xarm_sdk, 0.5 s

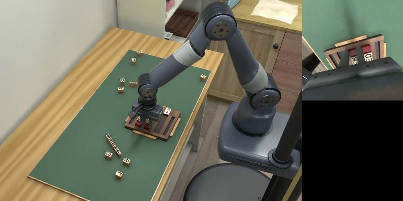R 458 161 44, 0 0 -100, 100 -6 0, 23. Base. Camera 151 1019 1079, 23 -68 -70, -94 -33 1
arm.set_servo_cartesian([458.0, 160.5, 44.1, 179.7, 0.0, 86.4])
arm.set_gripper_position(175)
base.move(0.0, 0.0, 0.0)

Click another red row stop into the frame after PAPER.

arm.set_servo_cartesian([457.4, 159.0, 33.0, 179.7, 0.1, 86.4])
arm.set_gripper_position(75)
base.move(0.0, 0.2, 0.0)
